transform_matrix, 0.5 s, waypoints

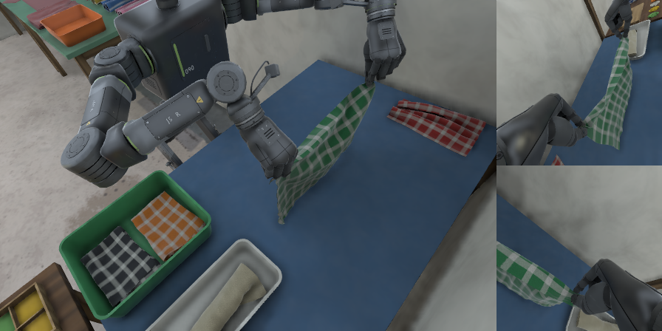R 550 -180 256, -1 0 -100, 100 -4 -1, 0, tips 15 37 125, 17 52 126, 6 44 64, -10 42 57, -22 41 52. L 572 168 284, 0 -1 -100, -73 68 0, 0, tips 16 -40 125, 17 -51 126, 6 -45 64, -10 -42 57, -21 -42 52. Base. Camera 778 -454 740, -48 39 -79, 74 66 -12
right matrix: 0.043 0.999 -0.006 0.550 0.999 -0.043 -0.003 -0.180 -0.004 -0.005 -1.000 0.256; gripper: 0.000; thumb: 0.015 0.037 0.125; index: 0.017 0.052 0.126; middle: 0.006 0.044 0.064; ring: -0.010 0.042 0.057; little: -0.022 0.041 0.052
left matrix: -0.680 -0.734 -0.003 0.572 -0.734 0.680 -0.005 0.168 0.006 -0.001 -1.000 0.284; gripper: 0.000; thumb: 0.016 -0.040 0.125; index: 0.017 -0.051 0.126; middle: 0.006 -0.045 0.064; ring: -0.010 -0.042 0.057; little: -0.021 -0.042 0.052
base: 0.000 0.000 0.000

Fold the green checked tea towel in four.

right matrix: 0.010 1.000 0.002 0.624 1.000 -0.010 -0.001 -0.181 -0.001 0.002 -1.000 0.271; thumb: 0.015 0.046 0.123; index: 0.018 0.042 0.122; middle: 0.006 0.045 0.064; little: -0.021 0.041 0.053
left matrix: -0.494 -0.870 0.003 0.627 -0.870 0.494 -0.001 0.168 0.000 -0.004 -1.000 0.298; thumb: 0.016 -0.049 0.121; index: 0.018 -0.043 0.123
